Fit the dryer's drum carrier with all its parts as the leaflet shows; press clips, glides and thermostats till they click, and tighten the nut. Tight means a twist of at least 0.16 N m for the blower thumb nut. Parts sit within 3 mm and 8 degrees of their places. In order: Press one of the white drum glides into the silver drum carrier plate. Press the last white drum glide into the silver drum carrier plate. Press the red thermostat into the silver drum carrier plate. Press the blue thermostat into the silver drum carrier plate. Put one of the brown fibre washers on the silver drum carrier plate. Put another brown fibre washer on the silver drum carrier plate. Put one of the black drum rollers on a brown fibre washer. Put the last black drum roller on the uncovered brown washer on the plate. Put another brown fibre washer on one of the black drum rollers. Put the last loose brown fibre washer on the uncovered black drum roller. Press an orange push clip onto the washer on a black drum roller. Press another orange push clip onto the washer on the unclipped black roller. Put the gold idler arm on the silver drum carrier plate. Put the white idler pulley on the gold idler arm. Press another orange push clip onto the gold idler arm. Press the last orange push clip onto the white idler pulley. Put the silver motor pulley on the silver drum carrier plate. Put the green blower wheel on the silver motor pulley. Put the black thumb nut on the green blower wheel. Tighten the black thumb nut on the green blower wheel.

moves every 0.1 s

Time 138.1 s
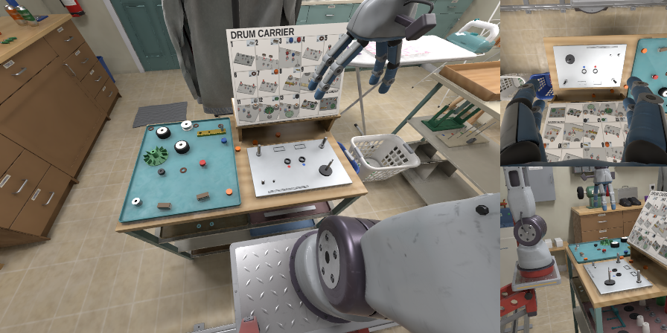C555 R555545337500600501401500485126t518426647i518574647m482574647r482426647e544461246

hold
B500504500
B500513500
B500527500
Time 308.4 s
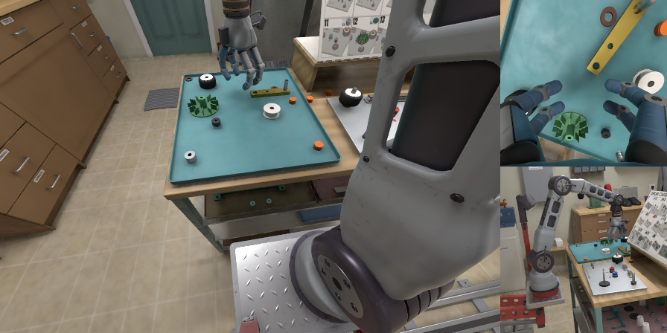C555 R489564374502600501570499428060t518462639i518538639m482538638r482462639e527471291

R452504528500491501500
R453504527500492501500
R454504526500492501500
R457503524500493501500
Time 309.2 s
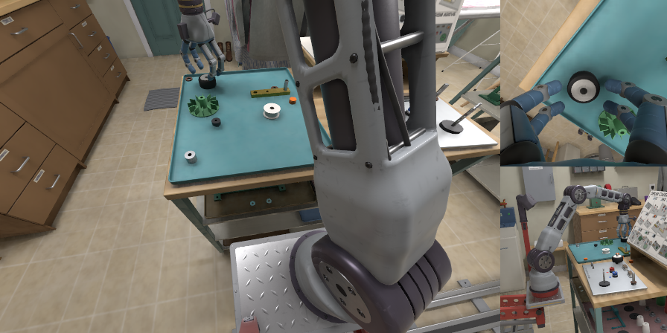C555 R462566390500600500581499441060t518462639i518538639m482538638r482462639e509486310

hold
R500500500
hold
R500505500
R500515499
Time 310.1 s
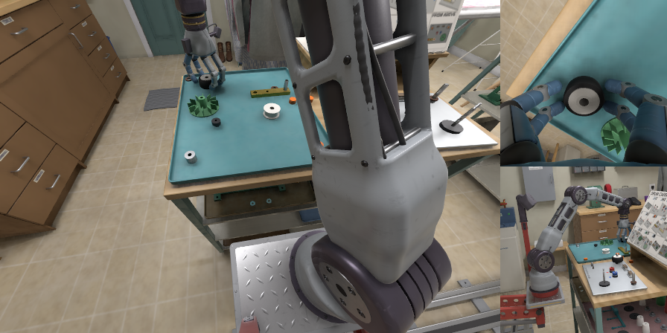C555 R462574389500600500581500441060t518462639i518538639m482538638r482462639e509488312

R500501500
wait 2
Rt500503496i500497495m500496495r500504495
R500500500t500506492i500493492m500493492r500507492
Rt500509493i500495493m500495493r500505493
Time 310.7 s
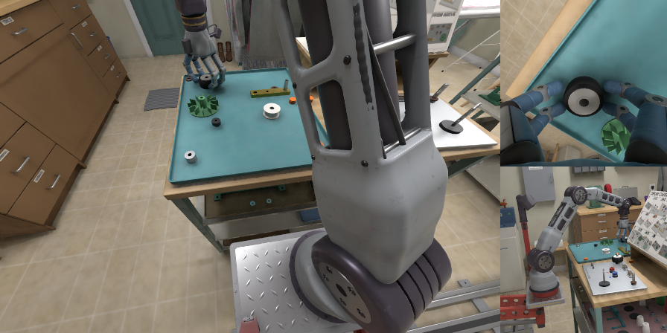C555 R462574390500600500581500441053t518466635i518534634m482534634r482466635e509488312

Ri500496496m500496496r500504496
Rt500499500i500496499m500496499r500504499
Rt500498504m500496499
Rt500504503i500488496m500488496r500511496
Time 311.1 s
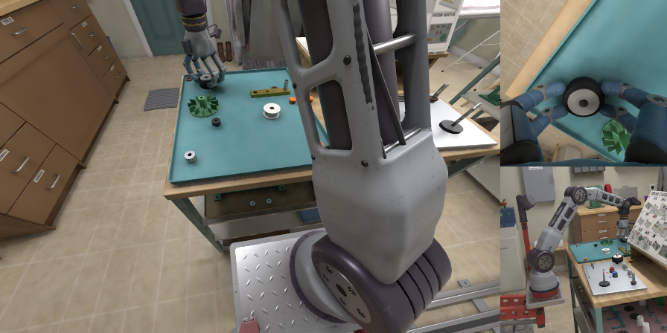C555 R462574390500600500581500441047t518468633i518530631m482530631r482470631e509488312

Rt500512500i500481492m500481492r500519492
Rt500513498i500480491m500481492r500520491
Rr500521491
hold
hold
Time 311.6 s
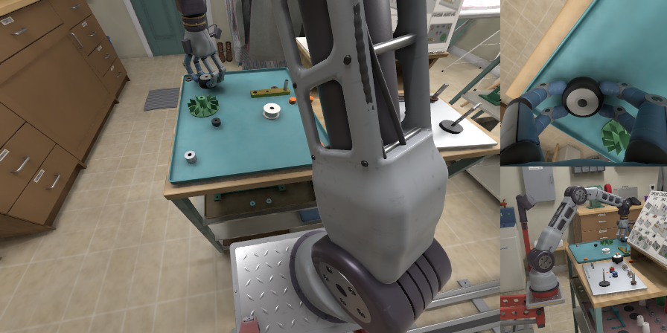C555 R462574390500600500581500441043t519470636i518529631m482528630r482470631e509488312

R500496500
R500489500
R507485497500501500500
R519487492500503500500
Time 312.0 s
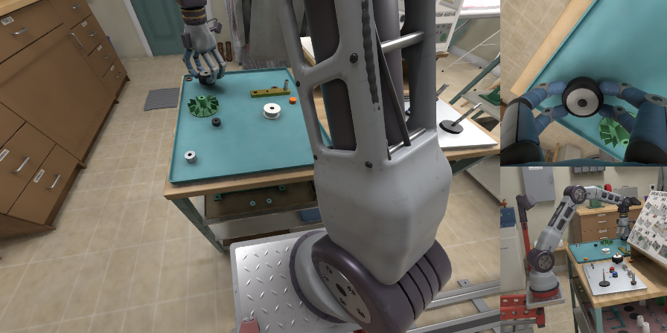C555 R463570389500600500580500440043t519470636i518529631m482528630r482470631e509486311

R533489486500505500500
R544488481500507500500
R550487478500508500500
R552487477500508500500t500512496i500481492m500482493
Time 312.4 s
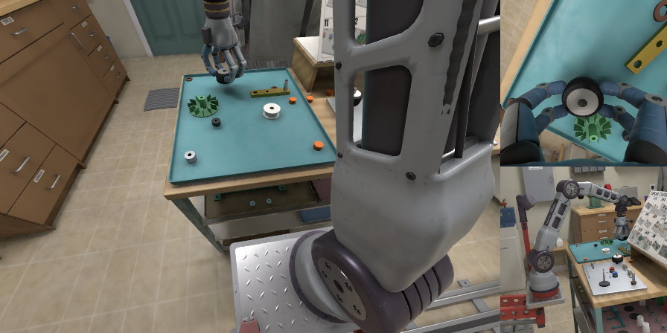C555 R481565381500600500574501433043t519470636i518529631m482528630r482470631e519478301

R552488477500508500500
R553488477500508499500
R552489477499508499500
R552489477499508499500
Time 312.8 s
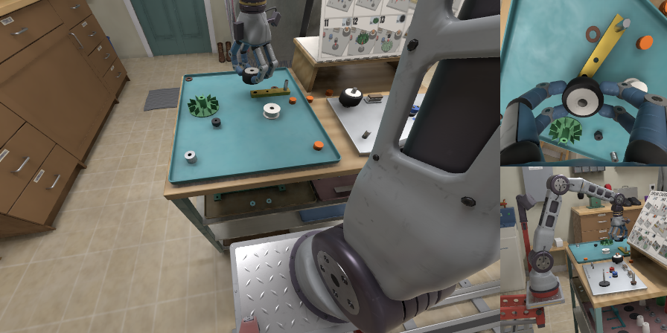C555 R502561372500600500566501425043t519470635i518529631m482528630r482470631e531470288

R552490478500508500500
R553490478500508500500
R554491480500508499500
R555492483499508499500
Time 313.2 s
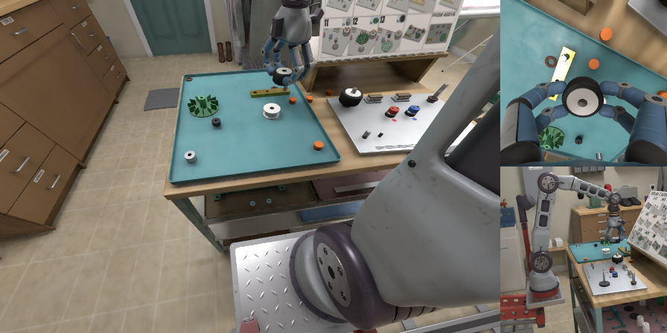C555 R524557363500600501557501418043t519470635i518529631m482528630r482470631e539466276

R556493487499508499500
R557495492499508499500
R557495496500508499500
R558496499500508500500
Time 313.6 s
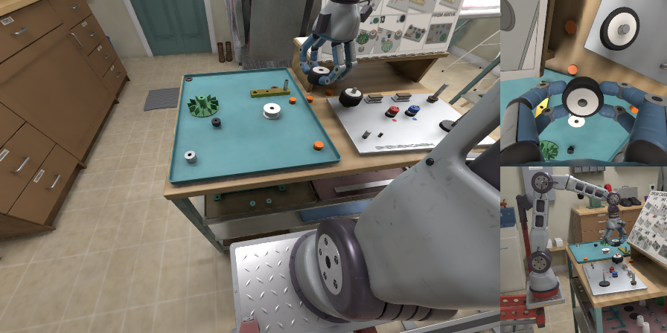C555 R547555360499600500547501412043t519470635i518529631m482528630r482470631e543465270

R558496501500508500500t500513495
R558497502500508499500
R558497503500508499500
R558497503500508499500
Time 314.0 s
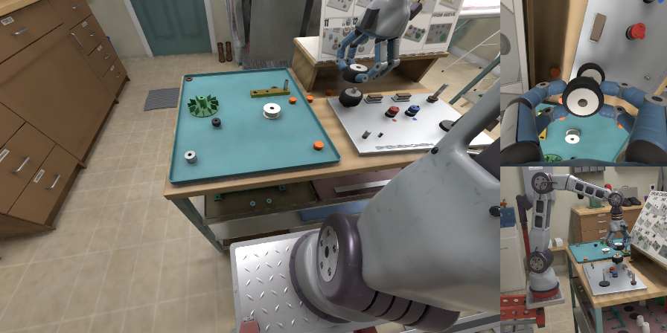C555 R571554361499600500536501407043t519470635i518529631m482528630r482471631e548465272

R558497503500508499500
R558498502500508499500
R558500503500508499500
R558501503500508499500
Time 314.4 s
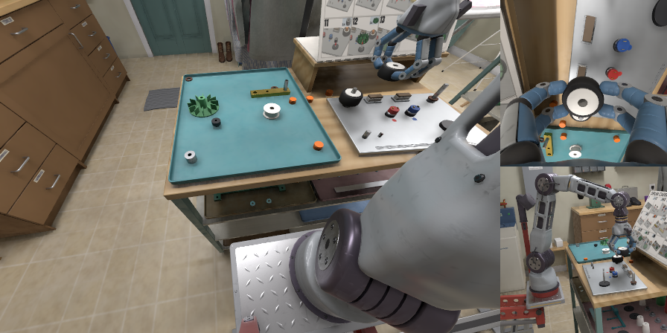C555 R595553362499600501526501403043t519470635i518529631m482528630r482471631e554467278

R558501502500508499500
R558502502500508499500
R557502502500508499500
R555502503500508500500
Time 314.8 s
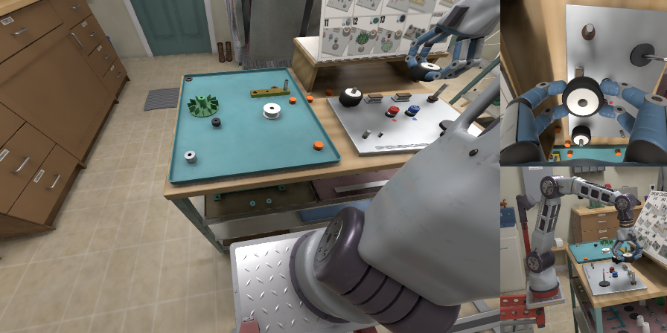C555 R618554363500600500514501401043t519470635i518529631m482528630r482471631e565471286

R548502502500507500500
R536502501500505499500
R522501500500503499500
hold
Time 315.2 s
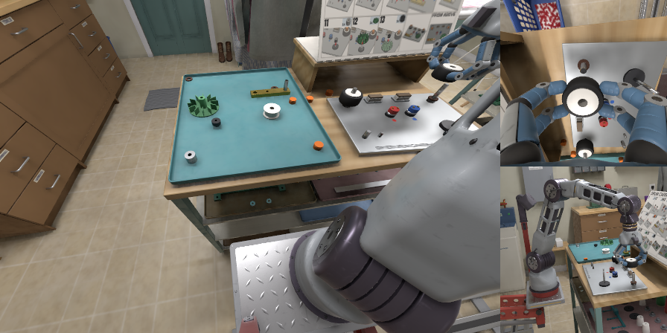C555 R631555363500600500508500400043t519470635i518529631m482528630r482471631e573475290

hold
R500499500
hold
R501500500
R507502501
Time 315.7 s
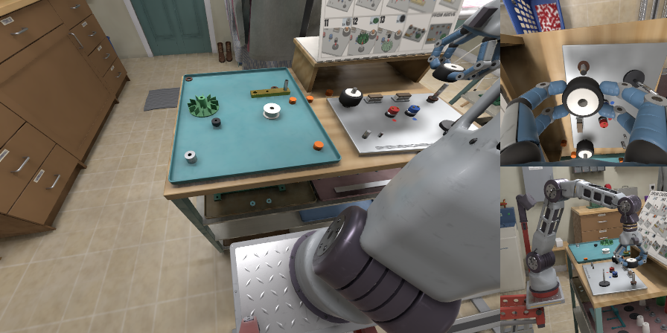C555 R632555363500600500508500400043t519470635i518529631m482528630r482471631e574475291

R514505501501500499500
R518507501502500499500
R516507501
R510508501
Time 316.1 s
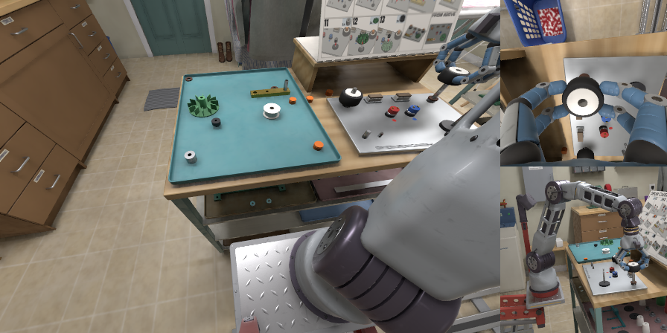C555 R638557364501600502508502400043t519470635i518529631m482528630r482471631e577477292

R504509500
R501512500t499513495m501482494r501520492
R500516500
R500519500
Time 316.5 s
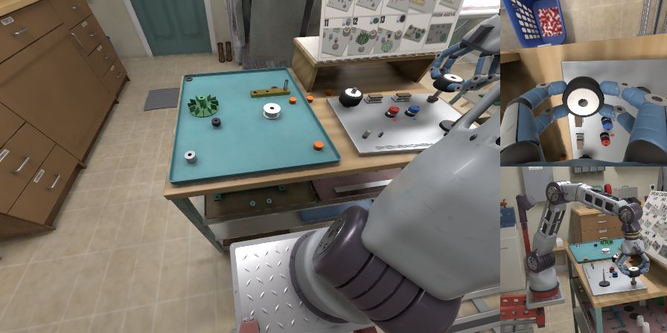C555 R639563364501600502508502400043t518470635i518529631m482528631r482471631e578478293

R500521500
R500517500
R500512500
R500506500
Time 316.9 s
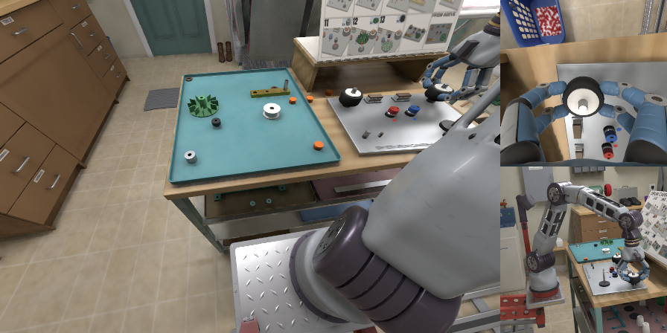C555 R639569364501600502508502400043t518470635i518529631m482528631r482471631e579479294

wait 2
Rt500510496i501485494m501486495r501515494
Rt500504499i500494499m500495499r500505499
Rt500500501i500500501m500500501r500500501
Rt500499501i500501500m500501500r500499500
R500500500m500501500r500499500
Rt500499501i500501499m500501499r500499499
Rt500497505i500503501m500503500r500497500
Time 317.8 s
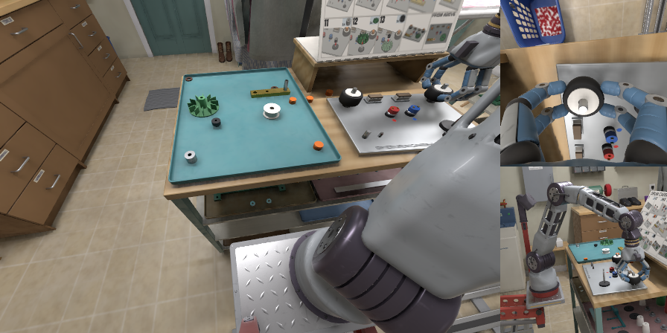C555 R639569364501600502508502400047t518469636i518531631m482530631r482469632e579479294

R500499500t500491507i500509508m500509507r500491507
R500493500t500492505i500508508m500509509r500491508
R499485500t500494501i500504505m500505506r500495505
R496476500500496500500t500500497
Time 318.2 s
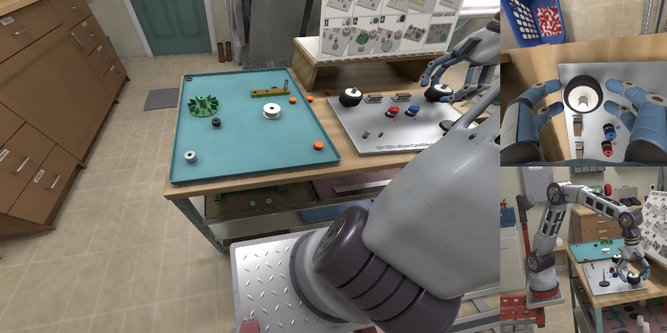C555 R639566364501600502508502400064t518460643i518539639m482539639r482460639e579478294

R490472500500490500500t500502496r500501500
R480476499500480500500m500499500r500501500
R471484499500471500500
R465491499499466500500
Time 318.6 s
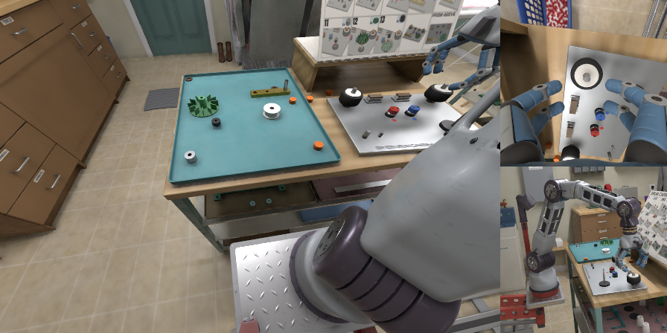C555 R631557363501600503533502406061t518462639i518539639m482538639r482461638e573475290

R464494499499465500500
R464495499499465500500
R465495498500465500500
R465496498500465500500
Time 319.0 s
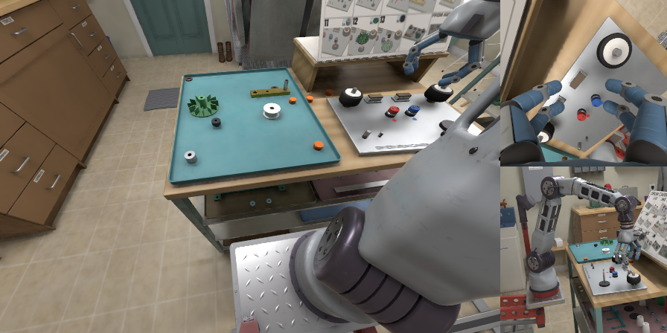C555 R617555363501600502574501433061t518462639i518539639m482538639r482461638e565471286

R465496498500465500500
R464497499499466500500
R464497499499466500500
R465497499499465501500
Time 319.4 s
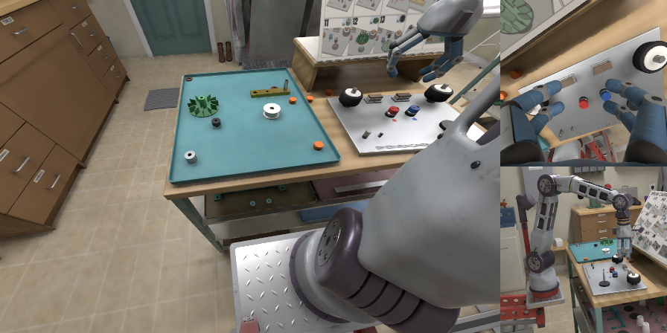C555 R602554362501600501597499475061t518462639i518539639m482538639r482461638e558468281

R465497498500465501500
R465499499500465501500
R464498499500465500500
R465499499500465500500
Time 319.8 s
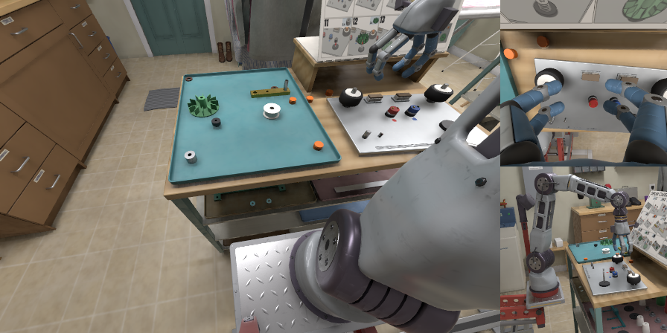C555 R588553362500600501597499525061t518462639i518539639m482538639r482461638e553467277

R465499498500465501500
R465500498499466501500
R464500499500466501500
R464501499500465500500
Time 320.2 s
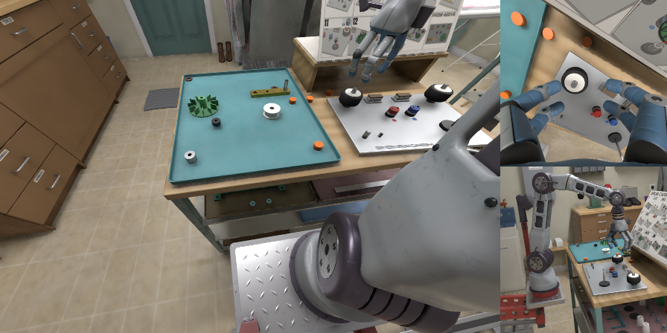C555 R573553361500600501574500568061t518462639i518539639m482538639r482461638e549465273

R465501499500465500500
R465501498500465501500
R465502498500465501500
R464502498500465501500
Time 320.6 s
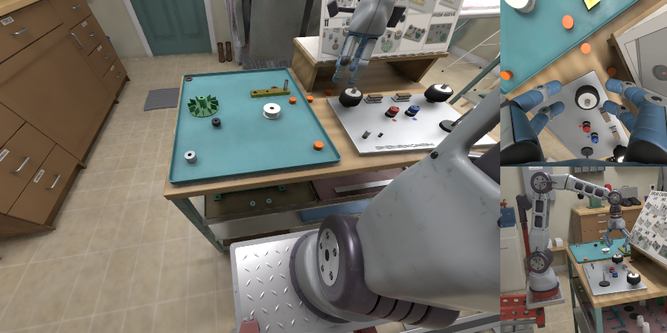C555 R559553360500600501532499595061t518462639i518539639m482538639r482461638e546465270

R464502499499465500500
R465503500500466500500
R466504501500466501500
R468503503500465501500
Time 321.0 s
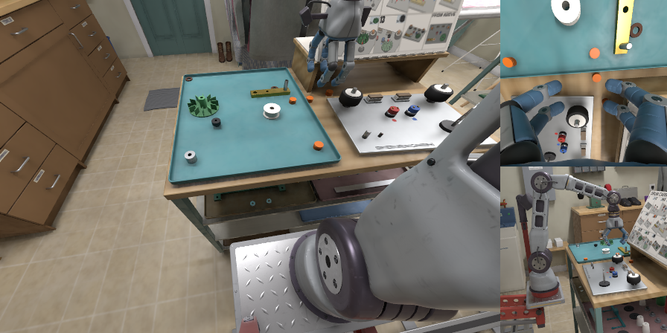C555 R545554360500600500484500599061t518462639i518539639m482538639r482461638e543465270

R470504507500465501500
R472504511500465500500
R474505514500465500500
R477505518500465500500
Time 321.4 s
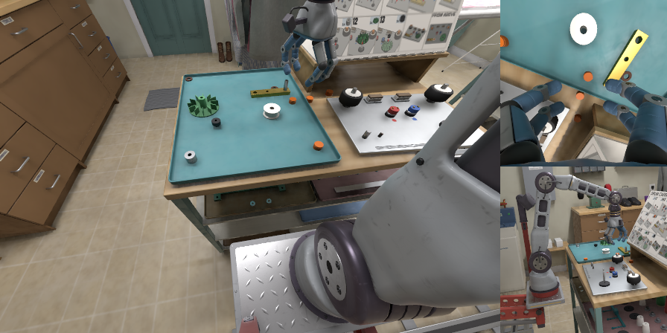C555 R533556364501600500439500579061t518462639i518539639m482538639r482462638e541466274

R479506521500465501500
R482507525499466501500
R483507528500466500500
R485507531500465500500
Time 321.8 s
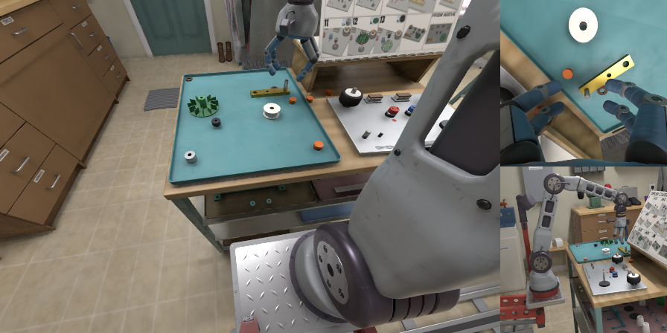C555 R525559374500600500409501541061t518462639i518539639m482538639r482462638e538468285

R486507532500465501500
R487512532500466501500
R488517528501469500500
R491522519501479500500
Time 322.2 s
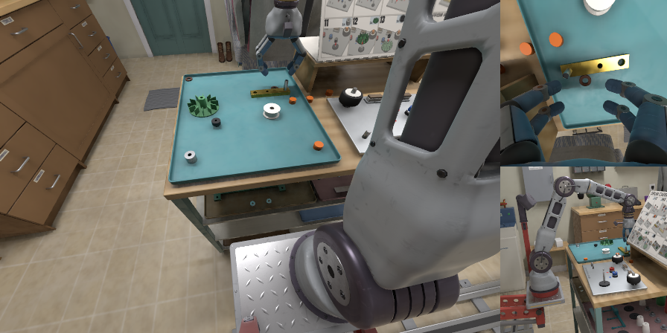C555 R520563386500600500400500494061t518462639i518539639m482538639r482462638e535473298

R496522510500490500500
R499514503500497500500
hold
hold
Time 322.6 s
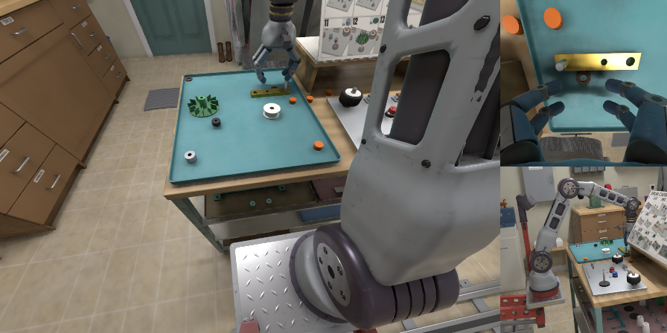C555 R519569389501600500401500485061t518462639i518539639m482538639r482462638e534475302

hold
R500500500
R500502500t500503496i500496495m500496495r500504495
R500505500t500507492i500492492m500493492r500508492
R500507500t500509493i500490493m500491493r500510493
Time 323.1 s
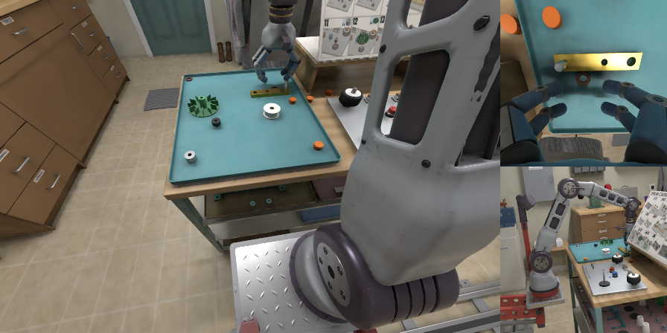C555 R519570389500600500401500485049t518467633i518533633m482533633r482468633e534475302

R500508500t500508496i500490496m500491496r500510496
R500508500t500506499i500497499m500497499r500503499
R500508500i500497500m500496500r500504500
R500507500t500496504i500496499m500496499r500503499
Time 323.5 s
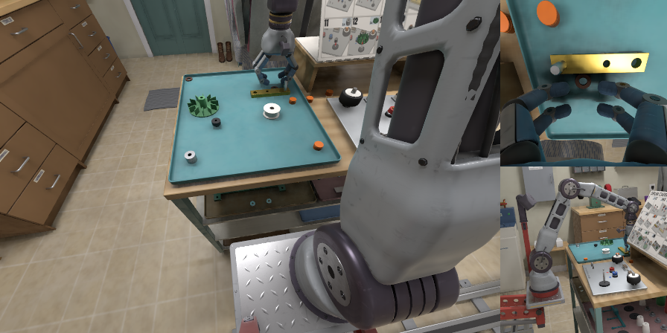C555 R519573389500600500401500485037t518474631i518526631m482526631r482474631e534476303

R500507500t500500502i500486495m500486495r500513495
R500507500t500502499i500499500m500499500r500501500
R500508500t500504497
R500508500i500506502
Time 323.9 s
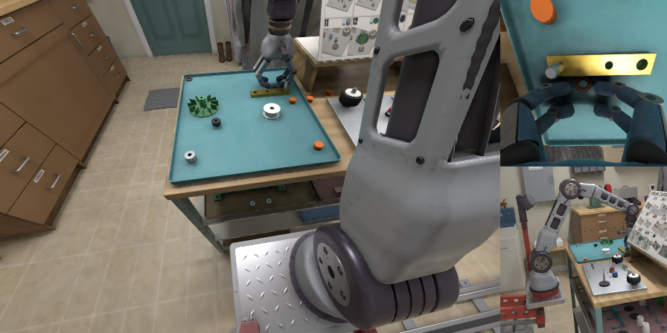C555 R519577389500600500401500485032t518475631i518523630m482523630r482477630e534477304

R500508500
R500505500
R500503500
hold
R500502500500499500500
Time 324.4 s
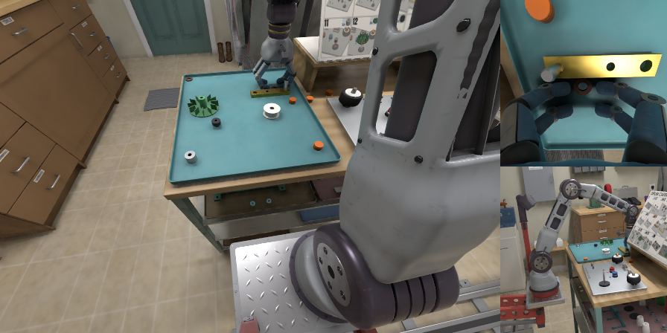C555 R519578389500600500401500485033t518475630i518524630m482524630r482476630e534477305

Rr500499501
R500502500500500500500m500501501
Rt500503500i500499501m500499501r500501501
R500501500t500506500i500496500m500496500r500504500
R500500500t500505500r500505500
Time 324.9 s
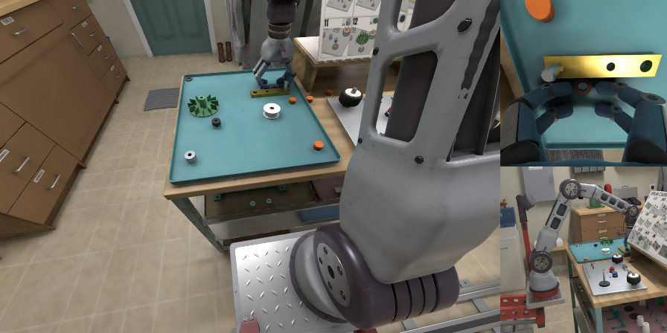C555 R519578389500600500401500485029t518478630i518523630m482523630r482477630e534477304

Rt500503500i500495500m500495500r500505500
Rt500502500i500495500m500496500r500504500
Rm500496500r500503500
Rt500502500i500500501
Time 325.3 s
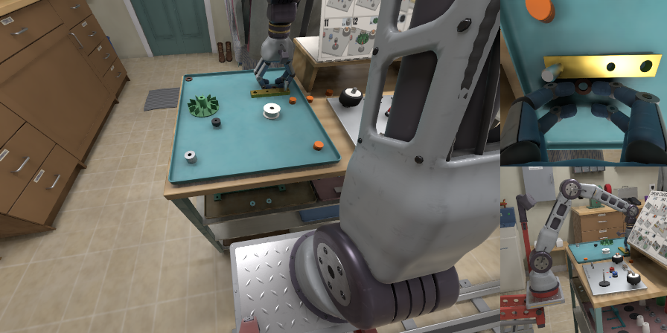C555 R519578389500600500401500485021t518481631i518518630m482518630r482482630e534477304

Rt500501499i500495498m500496498r500505498
Rr500504498
Rt500503498i500493497m500496498r500505498
R500499500i500494498
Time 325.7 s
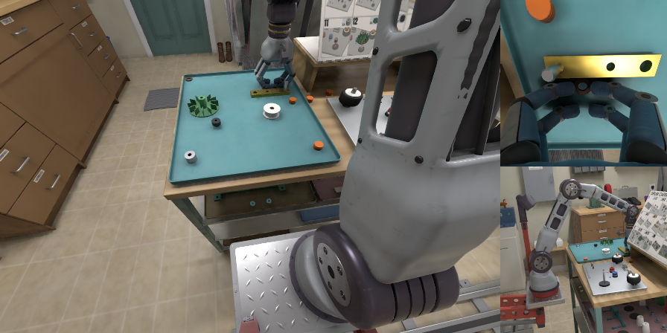C555 R519578389500600500401500485020t518481630i518517630m482514628r482487628e534477304

R501494500t500504499m500497500
R501488500t500505499i500493498m500497500r500503500
R501479500t500506498i500493497m500496499r500504499
R502473497i500491497m500496499r500505499
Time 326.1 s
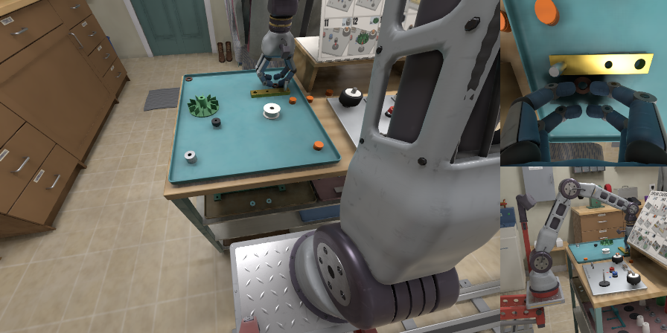C555 R519573389500600500401500485018t518482631i518516630m482510628r482490628e534476303

R507467491t500506497r500503499
R513466483500501500500t500505498i500493498m500500501r500500501
R521469473t500504498i500494498m500502502r500497502
R527475466500502500500i500495498m500503502r500496502
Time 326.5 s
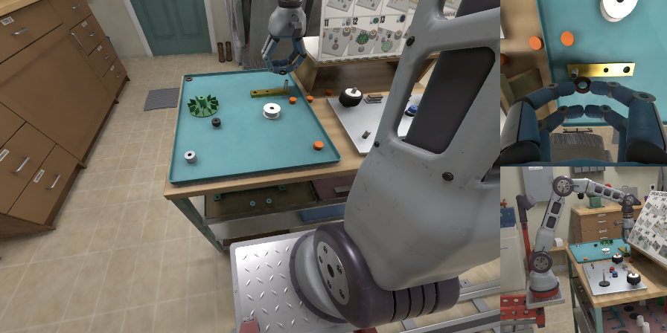C555 R524560382500600501401500486018t518482631i518516631m482509628r482492628e537471293

R532481462t500503498m500503501
R535485463499502500500t500502499i500496498m500503501r500497501
R541490472499502500500
R547495482499502500500i500497498
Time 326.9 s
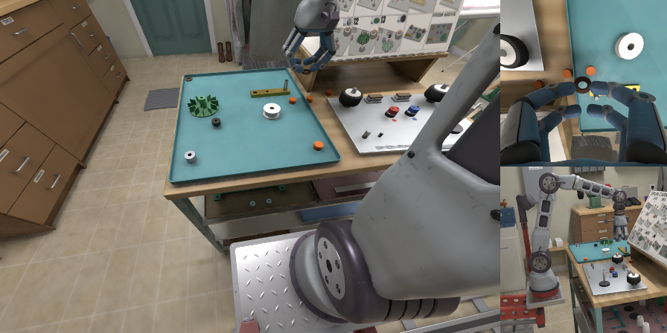C555 R538554368500600501401500488018t518482631i518516632m482512630r482488629e542466277

R552500492
R552503497499502500500m500501501r500499501
R551507499t500502499
R547509499500502499500
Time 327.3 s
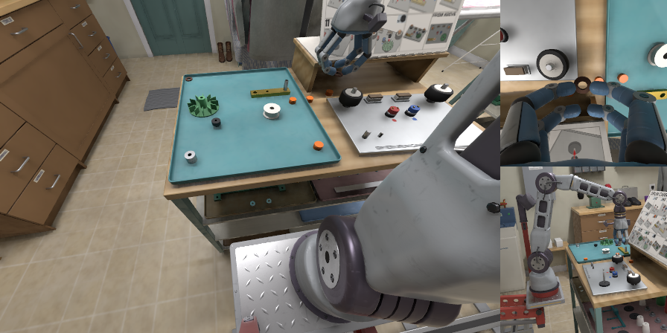C555 R559555366499600500400499491018t518482631i518516631m482513630r482487630e546466277

R536508499
R525506500
R513503500
hold
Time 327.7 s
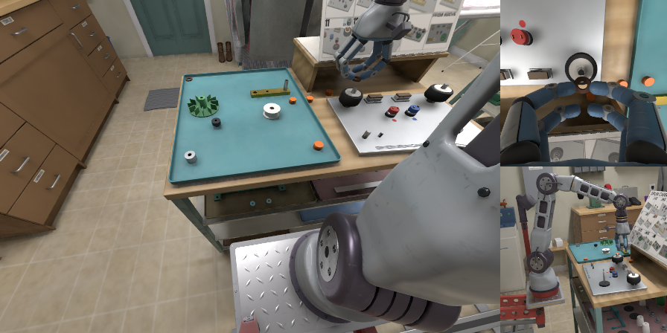C555 R570557366500600500400500492018t518482631i518516631m482513631r482487630e549467279

Rm500501500
Ri500498499
hold
R500503497
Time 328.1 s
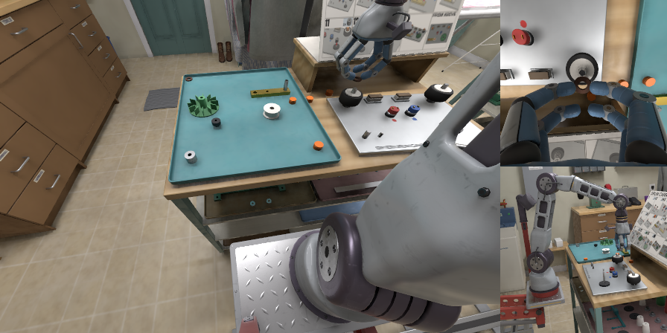C555 R570557366500600500400500492018t518482631i518516631m482514631r482487630e549467279

R501507492
R501510490501500500500
R501510494
R500509498
